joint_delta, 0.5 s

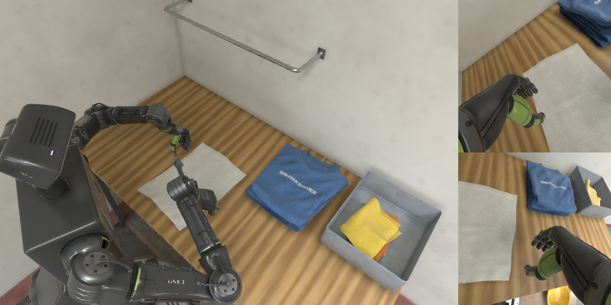R joints 63 27 -71 125 48 -103 97, 378 -27 943, -21 19 -96, 96 -14 -24, 48, tips 15 15 124, 21 78 126, 4 78 126, -13 79 122, -27 81 109. L joints 38 55 -35 123 53 -98 71, 422 256 939, -21 -22 -95, -89 -36 28, 48, tips 15 -15 124, 21 -78 125, 4 -78 125, -13 -79 122, -28 -81 109. Torso joints 436. Base. Camera 202 -584 1924, 30 57 -76, 88 -47 0

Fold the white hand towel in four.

R542448433503456507383502t500499500i500501500m500501500r500500500l500502500 L523506459494445555351502t500501500i500499500m500499500r500500500l500499500 B500500500
